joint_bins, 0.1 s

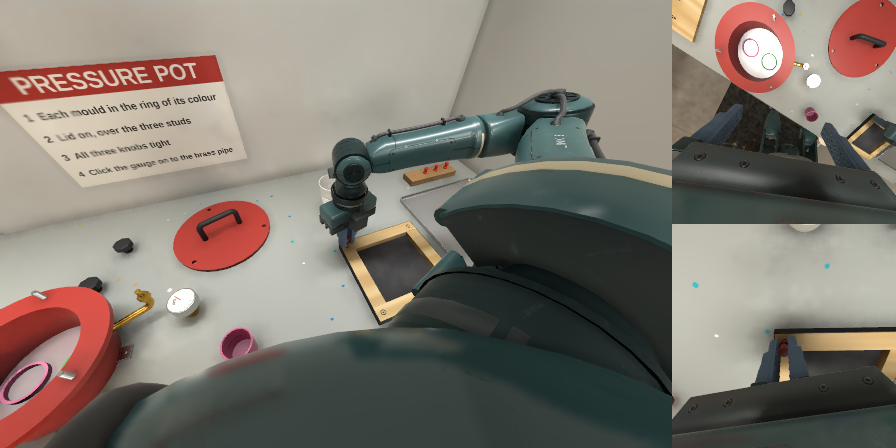R joints 85 77 -99 130 80 -80 61, 329 -302 39, 1 0 -100, -13 -99 0, 12. L joints 134 34 -103 99 -53 97 -117, 393 134 338, 0 0 -100, 0 -100 0, 110. Torso joints 387. Base. Head -42 47. Camera 86 -52 465, 51 -46 -73, -67 -74 0

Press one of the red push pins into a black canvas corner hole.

128 128 128 128 128 128 128 0 128 128 128 128 128 128 128 255 128 128 128 128 128 128
